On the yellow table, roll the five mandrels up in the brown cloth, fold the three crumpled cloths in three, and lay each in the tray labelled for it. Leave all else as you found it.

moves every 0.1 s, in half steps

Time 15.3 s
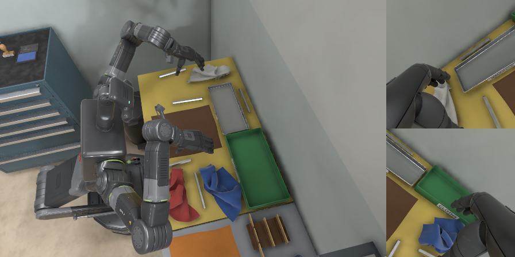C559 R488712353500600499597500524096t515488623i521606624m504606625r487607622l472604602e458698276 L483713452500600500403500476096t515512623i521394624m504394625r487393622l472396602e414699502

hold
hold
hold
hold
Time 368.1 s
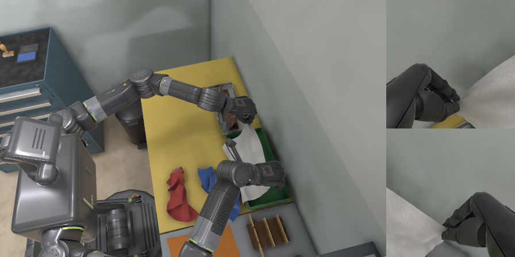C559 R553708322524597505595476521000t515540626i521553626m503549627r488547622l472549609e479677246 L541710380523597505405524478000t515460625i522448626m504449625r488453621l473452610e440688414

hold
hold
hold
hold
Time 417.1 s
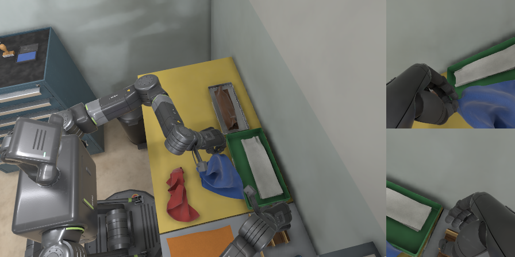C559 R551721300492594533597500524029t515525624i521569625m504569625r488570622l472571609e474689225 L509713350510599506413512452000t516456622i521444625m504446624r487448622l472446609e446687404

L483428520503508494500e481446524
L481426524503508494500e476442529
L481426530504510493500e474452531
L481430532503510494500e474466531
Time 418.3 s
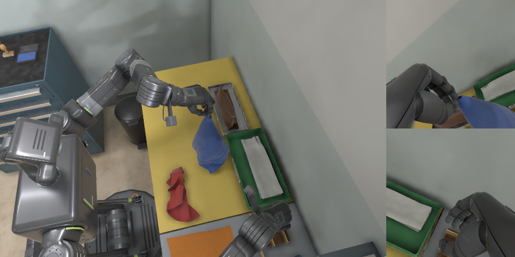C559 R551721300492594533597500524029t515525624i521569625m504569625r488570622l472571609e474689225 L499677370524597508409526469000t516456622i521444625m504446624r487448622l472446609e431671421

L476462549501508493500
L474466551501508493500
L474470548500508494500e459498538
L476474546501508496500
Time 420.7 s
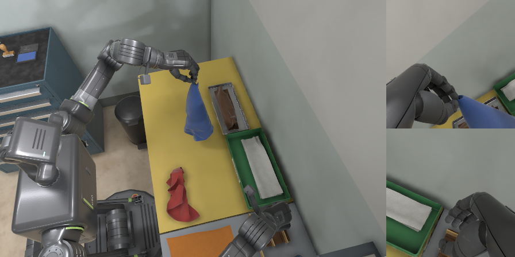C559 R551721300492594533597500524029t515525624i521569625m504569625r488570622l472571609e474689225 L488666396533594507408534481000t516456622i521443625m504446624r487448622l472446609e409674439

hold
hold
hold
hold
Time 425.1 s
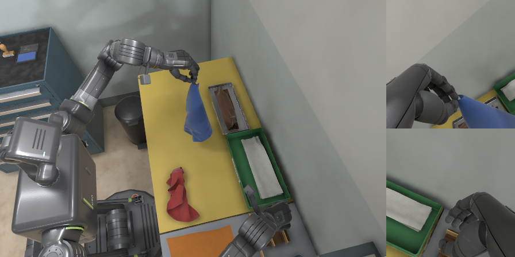C559 R551721300492594533597500524029t515525624i521569625m504569625r488570622l472571609e474689225 L488666396533594507408534481000t516456622i521443625m504446624r487448622l472446609e409674439

hold
hold
hold
hold
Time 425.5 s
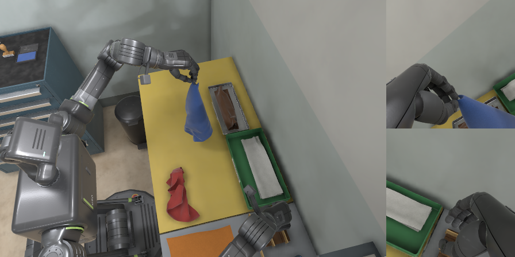C559 R551721300492594533597500524029t515525624i521569625m504569625r488570622l472571609e474689225 L488666396533594507408534481000t516456622i521443625m504446624r487448622l472446609e409674439

hold
hold
hold
hold
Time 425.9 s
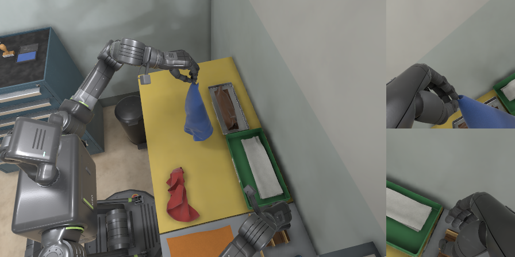C559 R551721300492594533597500524029t515525624i521569625m504569625r488570622l472571609e474689225 L488666396533594507408534481000t516456622i521443625m504446624r487448622l472446609e409674439

hold
hold
hold
hold
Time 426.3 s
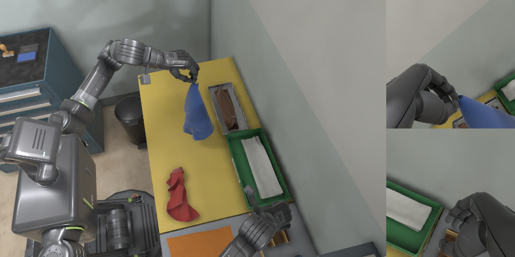C559 R551721300492594533597500524029t515525624i521569625m504569625r488570622l472571609e474689225 L488666396533594507408534481000t516456622i521443625m504446624r487448622l472446609e409674439

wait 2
R493498507506500500500t500503500i500499500m500497500r500497500l500497500 L499498499499502499500
R486498514508498500500i500501500m500499500 L499498499499506499500
R481498521511498500500t501508499i500498500m500498500 L497498500500510500500
R479496524513498502500t500501500i500497500m500499500 L496496501501512499500
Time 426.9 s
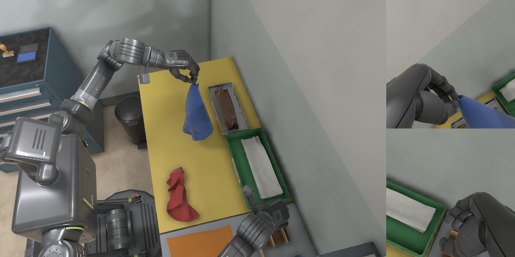C559 R549721302491593537597500524024t515528624i521569625m504567625r488567622l472569609e473690224 L488666395534594506407534484000t516456622i521443625m504446624r487448622l472446609e409675439

R477496528514500503500t500504499i500499500 L499496501501512499500
R473498532517498503500t499497500 L497498500500514500500
R471498537518498502500i500499500 L499498499500516500500
R469500539521498502500 L497498500500518500500
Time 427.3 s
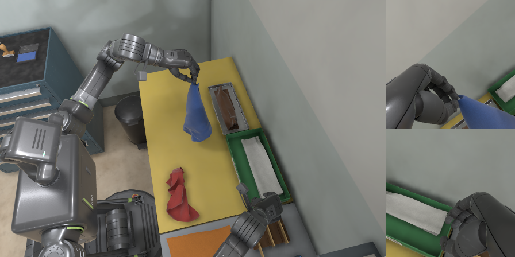C559 R545720308489589545597499525022t515530624i521567625m504566625r488567622l472569609e473692223 L488666396534594503407535491000t516456622i521443625m504446624r487448622l472446609e407677440

R464498544523498503500 L497498500499520499500
R461498549525498503500 L497498503500520500500
R459498552527498502500 L499498501500522500500
R457500556528498503500 L499496501500524500500e489504506
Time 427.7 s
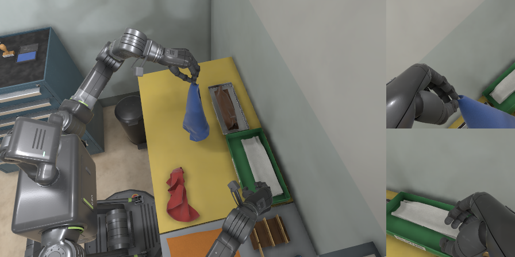C559 R538720319488579559597496526023t515528624i521565625m504566625r488567622l472569609e472696221 L488666396535594498406535505000t516456622i521443625m504446624r487448622l472446609e406679441

R456500558530498504500 L497498500499526499500
R453498560531498503500 L497498500499526499500
R451500562531498503500 L497498500500526500500
R451500562531496503500 L499498501500526500500l500501500
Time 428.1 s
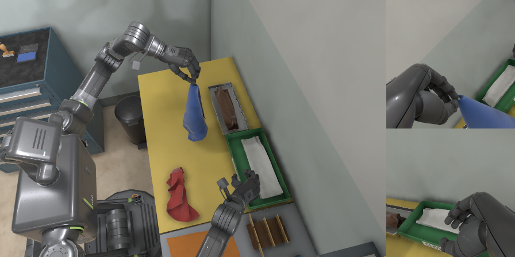C559 R530720329486568572596493526023t515528624i521565625m504566625r488567622l472569609e472702222 L488666396534594492408535519000t516456622i521443625m504446624r487448622l472446609e404680442

R453500563531496503500 L500498500500526500500
R454500562531496503500 L500498500500526500500
R453502560531498503500 L499496499500526500500
R454502559530498504500 L497496500500526500500
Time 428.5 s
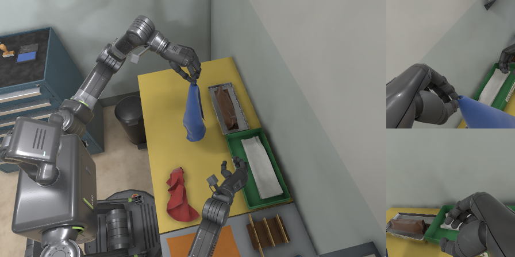C559 R521720343482550585596489526023t515528624i521565625m504566625r488567622l472569609e472710225 L488666396532594486414535537000t516456622i521443625m504446624r487448622l472447609e404682442

R456500555528498503500 L499498499500524500500
R461500552527498502500 L499498499500522500500
R463502548524498502500 L499498499501520499500
R464500546523498503500 L499496499501518499500
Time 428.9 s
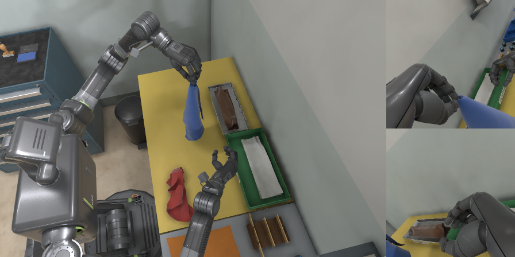C559 R514720353480535591596487526023t515528624i521565625m504566625r488567622l472569609e470722232 L488666396530594482419535548000t516456622i521443625m504446624r487448622l472447609e406683442

R469498539520498503500 L499498499500516500500
R471500537520500503500 L499498499500516500500
R476500529517500500500 L499498499500514500500
R477502528516500502500 L499498496500512500500
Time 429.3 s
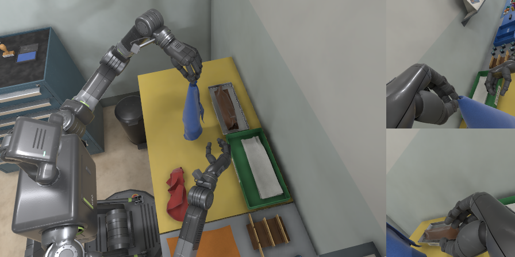C559 R508720361479523595596485525023t515528624i521565625m504566625r488567622l472569609e467733239 L488666396528594479425535557000t516456622i521443625m504446624r487448622l472447609e408684441

R480498522513498502500 L499496496500510500500
R483500520510498501500 L499498499500510500500
R490498510506500500500 L499496499
hold
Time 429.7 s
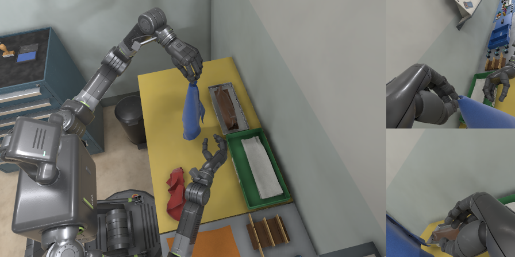C559 R505720366478515596596484524023t515528624i521565625m504566625r488567622l472569609e465739244 L488666396526594477430535562000t516456622i521443625m504446624r487448622l472447609e409684440

hold
hold
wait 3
L499498496
L499498493
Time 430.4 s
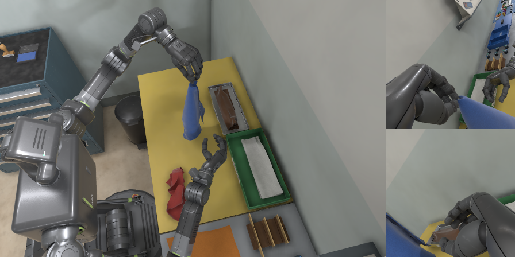C559 R505720366478515596596484524023t515528624i521565625m504566625r488567622l472569609e464739244 L488666396526594477430535562000t516456622i521443625m504446624r487448622l472447609e409684440

hold
L499498496
hold
hold
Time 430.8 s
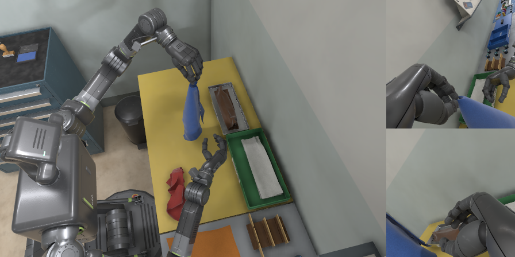C559 R505720366478515596596484524023t515528624i521565625m504566625r488567622l472569609e464739244 L488666396526594477430535562000t516456622i521443625m504446624r487448622l472447609e409684440

hold
hold
hold
hold
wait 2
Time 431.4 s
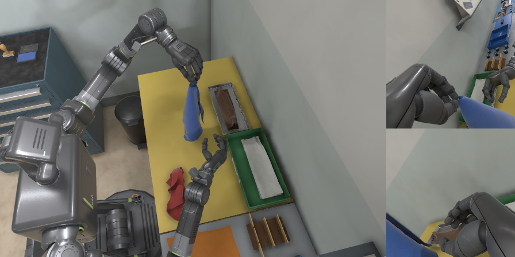C559 R505720366478515596596484524023t515528624i521565625m504566625r488567622l472569609e464739244 L488666396526594477430535562000t516456622i521443625m504446624r487448622l472447609e409684440

hold
hold
hold
hold
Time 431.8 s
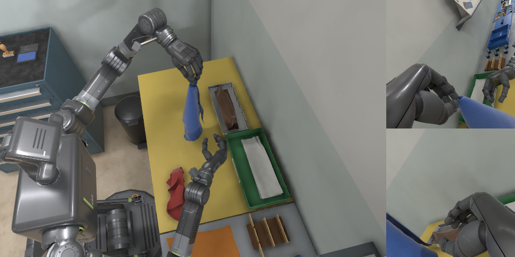C559 R505720366478515596596484524023t515528624i521565625m504566625r488567622l472569609e464739244 L488666396526594477430535562000t516456622i521443625m504446624r487448622l472447609e409684440

hold
hold
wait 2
R499498501501492501500t500502500i500498500m500497500r500496500l500497500
R501500501501484504500t500501500i500501500m500499500
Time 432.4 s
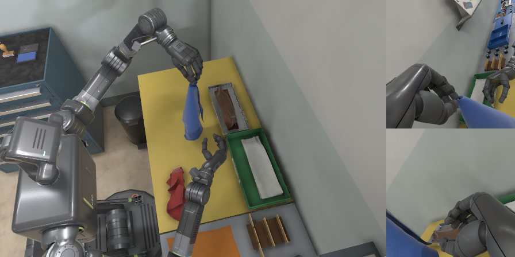C559 R504720367475514596595484527021t515528624i521564625m504565625r488565622l472567609e465738243 L488666396526594477430535562000t516456622i521443625m504446624r487448622l472447609e409684440

R506500503501478504500t501506499i500498500m500498500r500497500
R508502503500478506500t500502500m500498500
R510502507500476506500t500503500m500499500e561334505
R511504506499476507500t500499501m500499500e551330526
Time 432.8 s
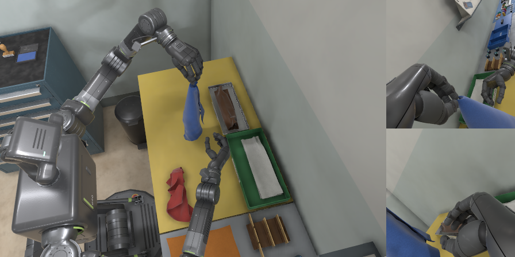C559 R506720368461512591590488541017t515532624i521563625m504563625r488563622l472566609e476715241 L488666395526594477430535562000t516456622i521443625m504446624r487448622l472447609e409684440

R511504506499472507500t500502500i500499500m500499500
R508506509499470507500t500499500i500500501
R507504513499466507500
R501506518499466507500
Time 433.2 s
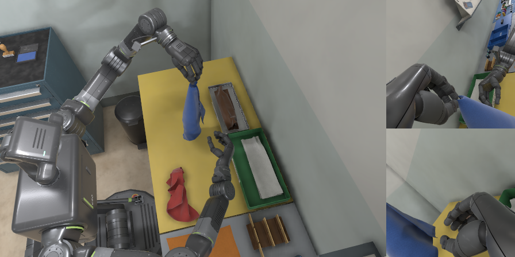C559 R507722370443510581581492558017t515531624i521563626m504562625r488563622l472566609e481692252 L488666396526594477430535562000t516456622i521443625m504446624r487448622l472447609e409684440

R501506521499468507500
R498506524499474507500
R497504525499478507500
R494504525500482506500
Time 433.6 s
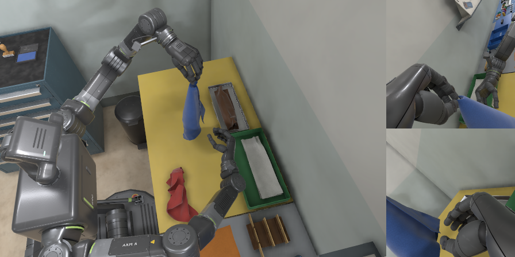C559 R507723374429508570570496571017t515531624i521563626m504562625r488563622l472566609e481690266 L488666396526594477430535562000t516456622i521443625m504446624r487448622l472447609e409684440

R493502527501484504500
R491502525500488503500
R491502525500492503500
R488500525
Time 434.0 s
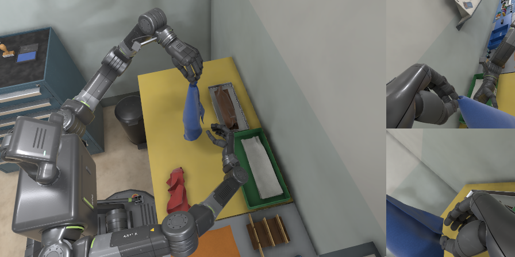C559 R505724380424506564564498577017t515531624i521563626m504562625r488563622l472566609e479693275 L488666396526594477430535562000t516456622i521443625m504446624r487448622l472447609e409684440

R486500528
R483498528
R483500525
R483498520
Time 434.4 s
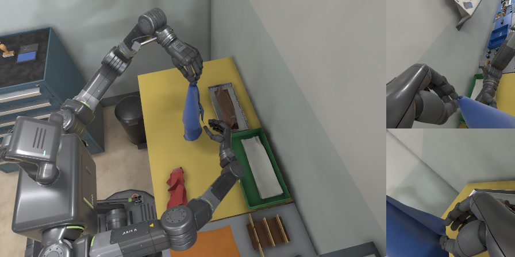C559 R503724385424506564564498577017t515531624i521563626m504562625r488563622l472566609e478694280 L488666396526594477430535562000t516456622i521443625m504446624r487448622l472447609e409684440

R486498514
R491498508
hold
hold
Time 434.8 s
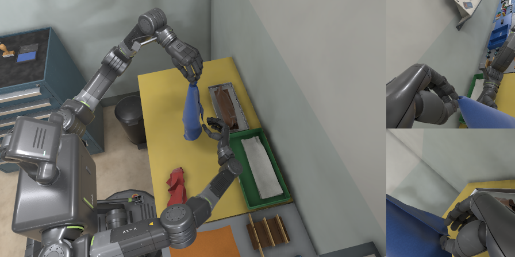C559 R502724387424506564564498576017t515531624i521563626m504562625r488563622l472566609e478695281 L488666396526594477430535562000t516456622i521443625m504446624r487448622l472447609e409684440

hold
hold
hold
hold
R499496496
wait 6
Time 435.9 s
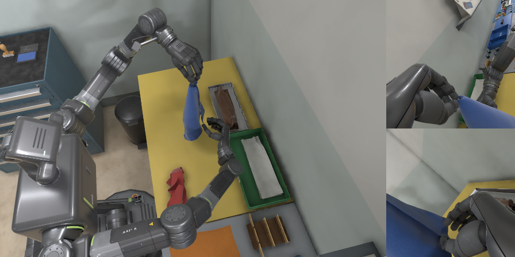C559 R502724387424506564564498576017t515531624i521563626m504562625r488563622l472566609e478694281 L488666396526594477430535562000t516456622i521443625m504446624r487448622l472447609e409684440

hold
R494498500
R489498503
R486498508501500499500
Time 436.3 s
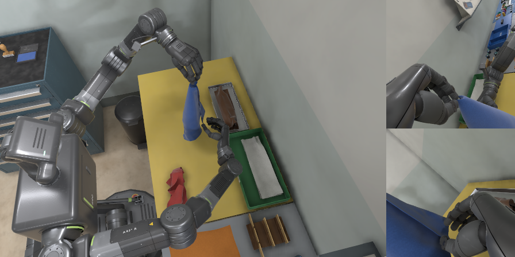C559 R501724387424506564564498576017t515531624i521563626m504562625r488563622l472566609e478694281 L488666396526594477430535562000t516456622i521443625m504446624r487448622l472447609e409684440

R486498511
R486498514
R487498515499500499500
R489498517
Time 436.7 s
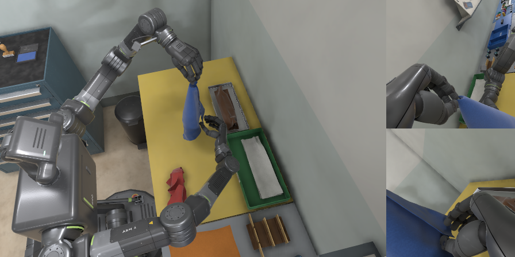C559 R499724390424507564564497576017t515531624i521563626m504562625r488563622l472566609e478695282 L488666396526594477430535562000t516456622i521443625m504446624r487448622l472447609e409684440

R491498517
R494498514
R496496510e497516511
R497496506
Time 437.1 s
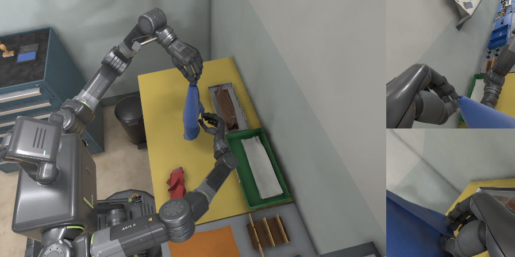C559 R498724394424507564564497577017t515531624i521563626m504562625r488563622l472566609e477695285 L488666396526594477430535562000t516456622i521443625m504446624r487448622l472447609e409684440

hold
hold
R497498497
hold
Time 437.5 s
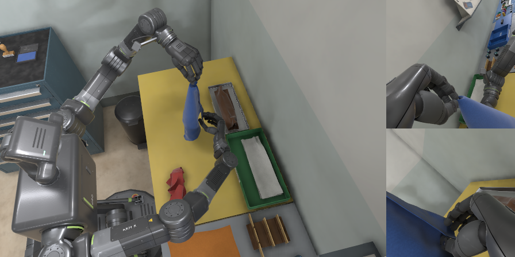C559 R498724394424507564564497576017t515531624i521563626m504562625r488563622l472566609e477696285 L488666396526594477430535562000t516456622i521443625m504446624r487448622l472447609e409684440

hold
hold
hold
R497496494t500504500i500493499m500495500r500495500l501494500
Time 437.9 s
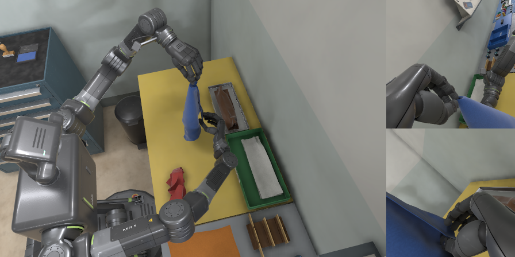C559 R498724394424507564564497576017t515531624i521563626m504562625r488563622l472566609e477696285 L488666396526594477430535562000t516456622i521443625m504446624r487448622l472447609e409684440

hold
R497496491i500494500m500495500r500494500l500494500
R497498491t500503500i500495500m500495500r500494500l500494500
Rt500503500i500495500m500495500r500494500l500495500
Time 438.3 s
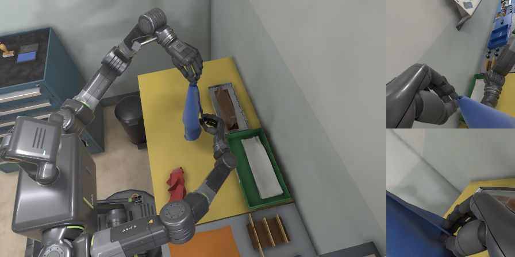C559 R497724393424507564564497576008t515534624i521557626m504557625r488557622l472559609e477696284 L488666396526594477430535562000t516456622i521443625m504446624r487448622l472447609e409684440

Ri500494500m500495500r500494500l500494500
Rt500503501i500495500m500495500r500494500l500494500
Rt500504501i500494499m500495500r500494500l500494500
Rt500505500m500495500
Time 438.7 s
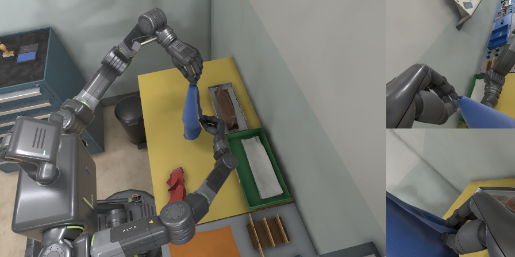C559 R497724393424507564564497576000t515537625i521551626m504550626r487549622l472551610e477696284 L488666396526594477430535562000t516456622i521443625m504446624r487448622l472447609e409684440

Rt500508499
Rt500507499i500497499m500499499
Rt501512496i499494498m500497498
Rt501517494i499491497m500495497
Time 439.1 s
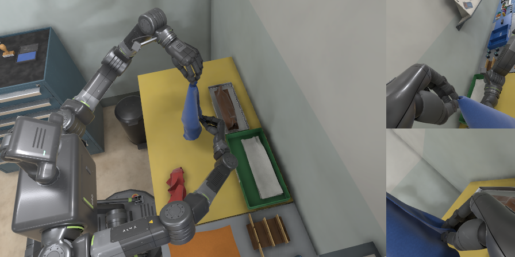C559 R497724393424507564564497576000t515537626i521550626m504549626r488547622l472549609e477696284 L488666396526594477430535562000t516456622i521443625m504446624r487448622l472447609e409684440

Rt502520493i498490496
hold
hold
Rt502519493
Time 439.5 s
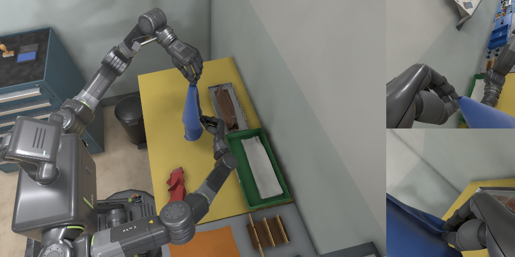C559 R497724393424507564564497576000t515539625i520551626m503548625r488547622l472549609e477696284 L488666396526594477430535562000t516456622i521443625m504446624r487448622l472447609e409684440

Ri500489496
hold
hold
hold
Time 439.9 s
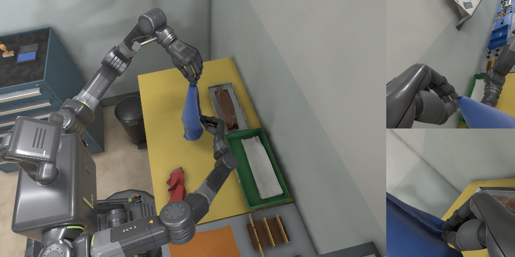C559 R497724393424507564564497576000t515539625i521550626m503548625r488547622l472549609e477696284 L488666396526594477430535562000t516456622i521443625m504446624r487448622l472447609e409684440

hold
Rm501496498
hold
hold
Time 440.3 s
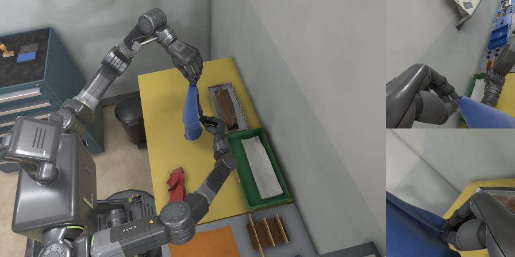C559 R497724393424507564564497576000t515539625i521550626m503548625r488547622l472549609e477696284 L488666396526594477430535562000t516456622i521443625m504446624r487448622l472447609e409684440

hold
hold
hold
hold
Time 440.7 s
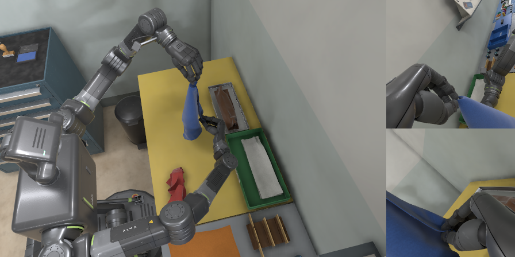C559 R497724393424507564564497576000t515539625i521550626m503548625r488547622l472549609e477696284 L488666396526594477430535562000t516456622i521443625m504446624r487448622l472447609e409684440

hold
hold
hold
hold
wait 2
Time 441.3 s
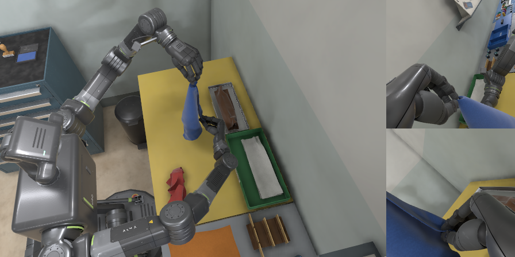C559 R497724393424507564564497576000t515539625i521550626m503548625r488547622l472549609e477696284 L488666396526594477430535562000t516456622i521443625m504446624r487448622l472447609e409684440

hold
hold
hold
hold
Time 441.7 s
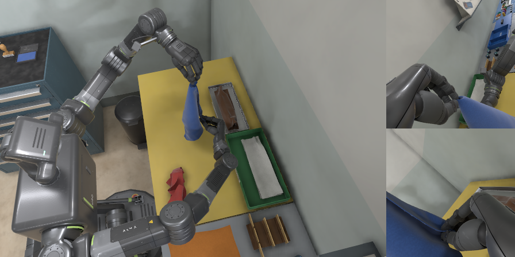C559 R497724393424507564564497576000t515539625i521550626m503548625r488547622l472549609e477696284 L488666396526594477430535562000t516456622i521443625m504446624r487448622l472447609e409684440

hold
hold
R499496496500504500500
R499496493500508500500
R499496490501514501500
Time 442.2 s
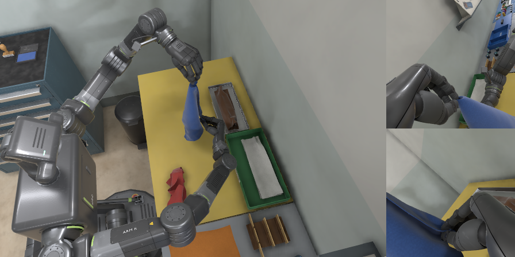C559 R498724392426507567567497574000t515539625i521550626m503548625r488547622l472549609e478696282 L488666396526594477430535562000t516456622i521443625m504446624r487448622l472447609e409684440

R497496489500516500500
R497496489500518500500 L497498497501498501500
R499494487500518500500
R499494484500520500500 L499498499
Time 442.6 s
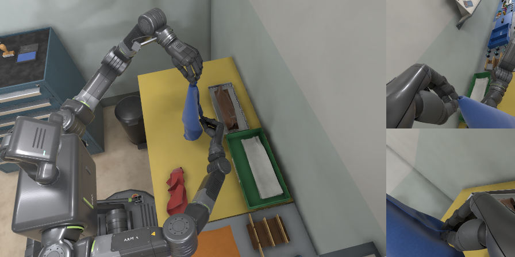C559 R498724391434507575575498566000t515539625i521550626m503548625r488547622l472549609e480696274 L488666396526594477429534561000t516456622i521443625m504446624r487448622l472447609e409684440

R499494482500522500500e506528446 L499498499499498501500
R497492480499524499500 L499498499
R499490479497526500500 L497498500499498504500
R497486477497526500500 L499498501499496504500
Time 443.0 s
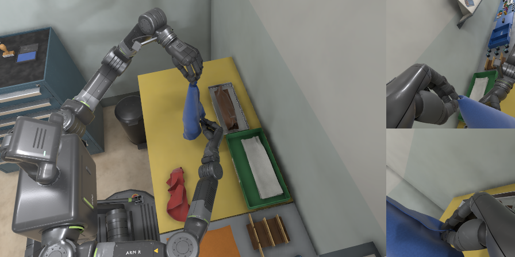C559 R499722388448508585585498553000t515539625i521550626m503548625r488547622l472549609e480702263 L488666396524594477428534560000t516456622i521443625m504446624r487448622l472447609e409684440

R497486475497526500500 L499498501499496504500
R497486472497526500500 L499500501499496504500
R500484469497526500500 L497500503499496504500
R503482466496524499500 L499502504497494506500
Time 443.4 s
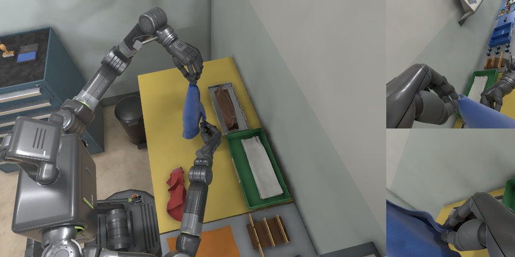C559 R499720383463511592593499538000t515539625i521550626m503548625r488547622l472549609e475722255 L488667397522595476425532558000t516456622i521443625m504446624r487448622l472447609e409684440

R505478465494522500500 L499500504497494506500
R506476463494522500500 L500502506497494506500
R505476462493520499500 L500502506497494506500
R506472458489518497500 L499506507497492508500
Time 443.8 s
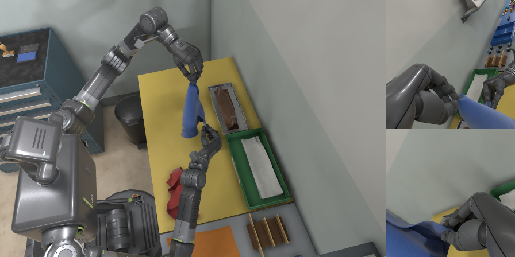C559 R501717376476516596597500525000t515539625i521550626m503548625r488547622l472549609e470733252 L488668398519595475421530554000t516456622i521443625m504446624r487448622l472447609e409684441

R505468453484518496500 L499510510496492510500
R506462449479516496500 L498514513496492510500
R505458448475516494500 L497518514494490511500
R506452446472514491500e529430469 L497520514494488511500
